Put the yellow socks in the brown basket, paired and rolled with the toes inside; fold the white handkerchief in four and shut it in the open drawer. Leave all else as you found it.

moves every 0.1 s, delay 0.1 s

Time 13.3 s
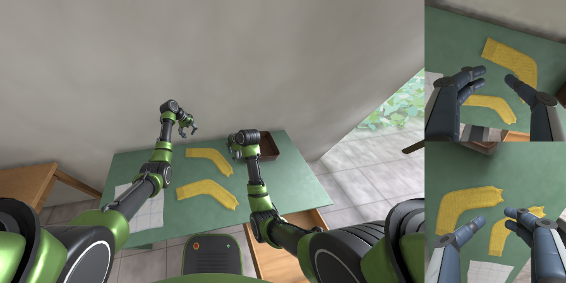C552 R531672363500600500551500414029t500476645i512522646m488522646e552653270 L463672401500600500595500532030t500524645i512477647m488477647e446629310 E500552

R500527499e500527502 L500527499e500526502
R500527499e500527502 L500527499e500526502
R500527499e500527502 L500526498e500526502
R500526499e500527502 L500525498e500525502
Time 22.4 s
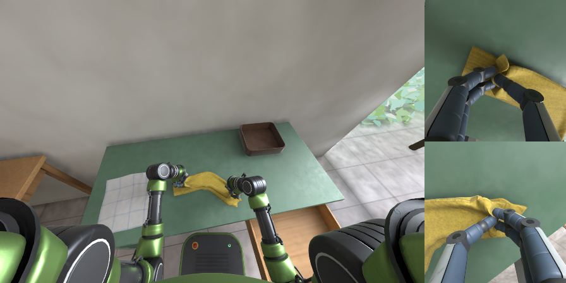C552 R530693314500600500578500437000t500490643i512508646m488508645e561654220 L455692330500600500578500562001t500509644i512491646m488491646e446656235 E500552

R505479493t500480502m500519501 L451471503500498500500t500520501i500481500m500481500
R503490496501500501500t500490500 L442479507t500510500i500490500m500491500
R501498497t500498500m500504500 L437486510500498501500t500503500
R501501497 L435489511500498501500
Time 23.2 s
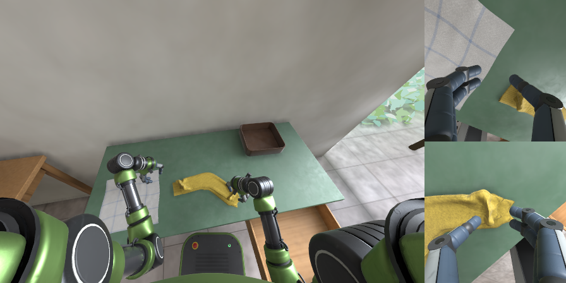C552 R532687311498600501578502437045t500468646i512531647m488530647e560653217 L417680335500600500575500566045t500532645i512470646m488469646e440656254 E500552

R501501496501500501500 L435489511500497501500
R501501496 L436489510
R501501496501500501500 L436488510500497500500
R501501496 L436488510
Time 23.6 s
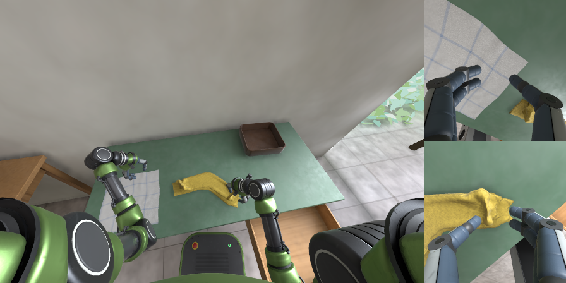C552 R532687310497600502578503438045t500468646i512531647m488530647e561652215 L395676339500600500573500568045t500532645i512470646m488469646e429653265 E500552

R501502496501500501500 L435488510500498501500
L440489510500498501500
L459492506
hold
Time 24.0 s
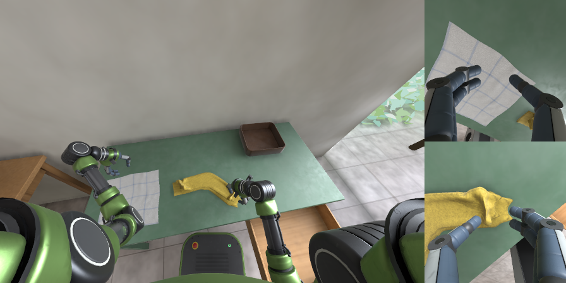C552 R532688309496600503578505438045t500468646i512531647m488530647e561652213 L374673343501600500571500570045t500532645i512470646m488469646e416647273 E500552

R501500498
hold
L501498499
hold
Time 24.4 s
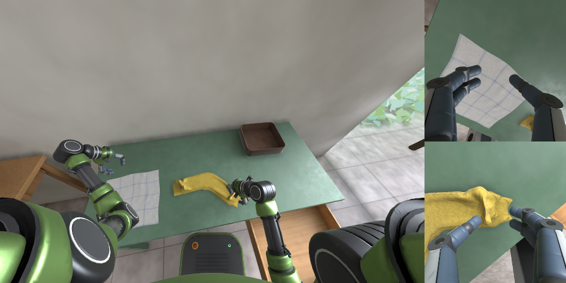C552 R532688309496600503578505438045t500468646i512531647m488530647e561651213 L371672343500600500571500570045t500532645i512470646m488469646e416647274 E500552

hold
R496509500500501500500t500505500i500494500m500495500
R492518500
R491524500499502499500t500502500i500498500m500499500
R493524500t500506499i500495499m500495499
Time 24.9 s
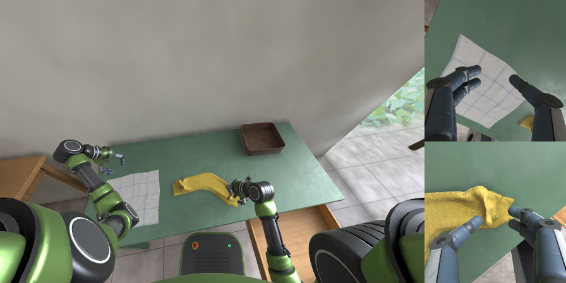C552 R531692309497600503577504437037t500472645i512527647m488527647e562651213 L371672343500600500571500570045t500532645i512470646m488469646e416647274 E500552

R496519500t500501500i500499500m500499500
R499514499t500505499i500495499m500496499
R500508499t500499500i500501500m500500501
Ri500501500
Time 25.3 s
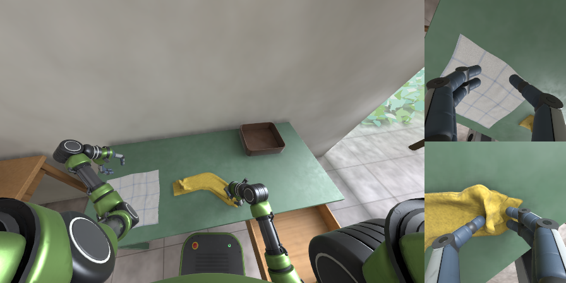C552 R529698309498600502577503436031t500476645i512524646m488524646e563651213 L371672343500600500571500570045t500532645i512470646m488469646e416647274 E500552

Rt500498501m500501501
Rt500498501 L501499500
hold
Rt500498501
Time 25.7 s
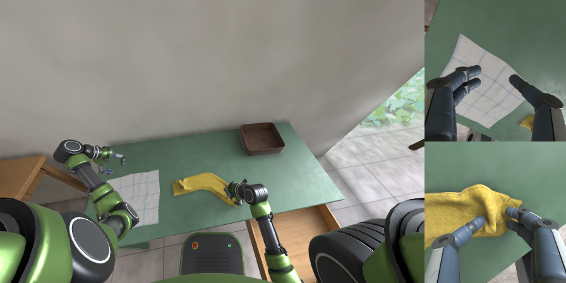C552 R529698310498600502577503436032t500475645i512524646m488524646e563652214 L371672343500600500571500570045t500532645i512470646m488469646e416647274 E500552

Ri500502501m500502501
Rt500500501i500500501m500500501
R500503499t500504500i500496500m500496500
R499503500t500505500i500495500m500495500
R498504501t500505500i500495500m500495500
R498504501t500505500i500495500m500495500
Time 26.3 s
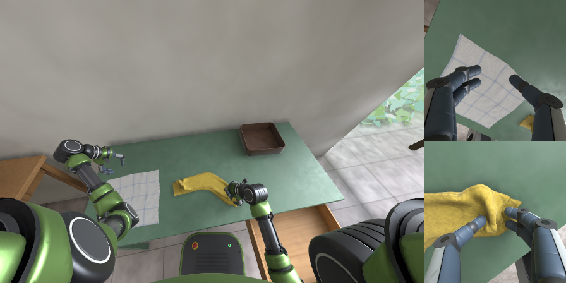C552 R528698310497600502577504436026t500478645i512521646m488521646e563652214 L371672343500600500571500570045t500532645i512470646m488469646e416647274 E500552

R498504501t500505500i500496500m500496500
R498504501t500505500i500496500m500496500
R498504501t500504500i500496500m500496500
R498504501t500504500i500496500m500496500
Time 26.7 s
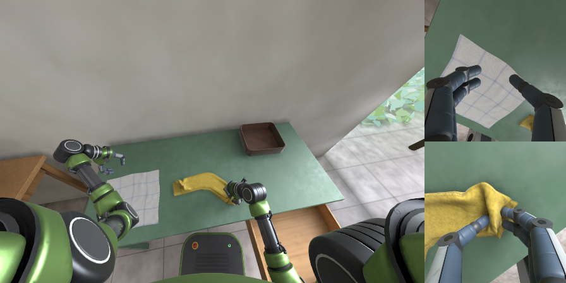C552 R527698311497600503577504436016t500483645i512516646m488517646e563652215 L371672343500600500571500570045t500532645i512470646m488469646e416647274 E500552

R498504501t500504500i500496500m500496500
R498504501t500503501i500496501m500496501
R499504501t500503501i500496501m500496501
R499504501t500503501i500496500m500496500
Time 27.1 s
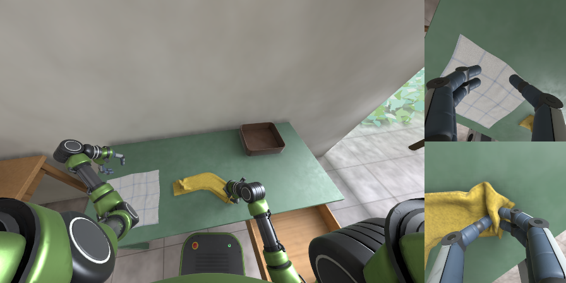C552 R526698312497600503577504436007t500488645i512512646m488512646e564652217 L371672343500600500571500570045t500532645i512470646m488469646e416647274 E500552

R498504501t500503501i500495500m500495500
R498505501t500504501i500495500m500495500
Rt500504501i500495500m500495500
R499505500t500501500i500498499m500498499
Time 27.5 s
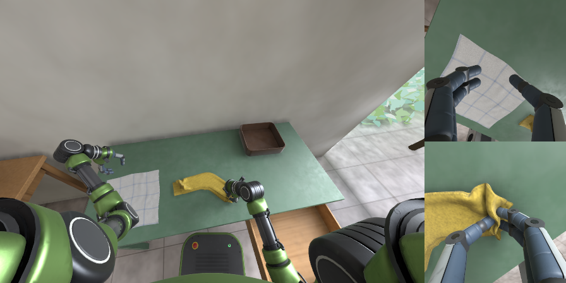C552 R525698313497600503577504436001t500492646i512510648m488511647e564653218 L371672343500600500571500570045t500532645i512470646m488469646e416647274 E500552

R497495502496500495500t500505498i500493498m500493498
R493481505491500489500t500509496i500490496m500490496
R486469512486499483500t500512494i500488495m500488495
R480462517484499480500
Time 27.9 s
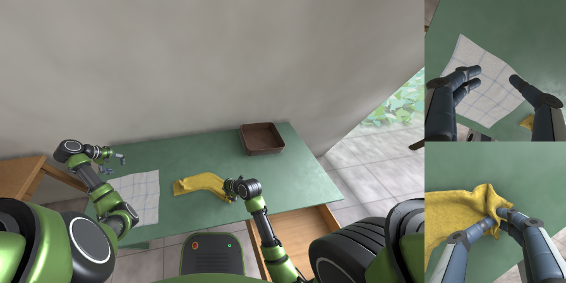C552 R524695314505600497577494436000t500492646i512509648m488509647e562655227 L370672343500600500571500570045t500532645i512470646m488469646e415647274 E500552

R474468522483500478500
R469477525482500478500t500511495
R466492527481500477500
R466505527481499477500
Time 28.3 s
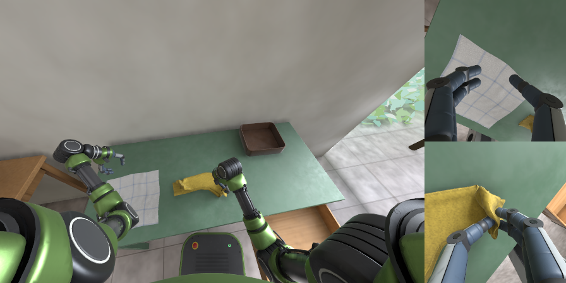C552 R516685321529593477572463441000t500493645i512509647m488509647e549656255 L371672343500600500571500570045t500532645i512470646m488469646e416647274 E500552

R471520523481499477500
R478532518482499478500
R488530510486499483500
R495519504
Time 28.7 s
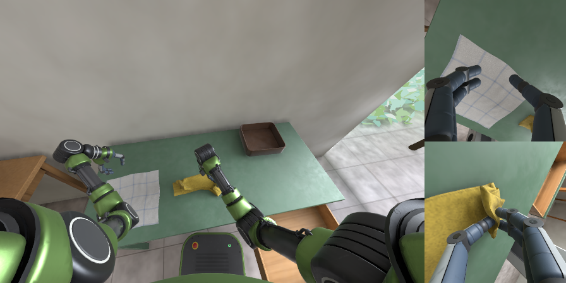C552 R507692328553574458558433454000t500493645i512509647m488509647e535649274 L371672343500600500571500570045t500532645i512470646m488469646e416647273 E500552

hold
hold
hold
hold
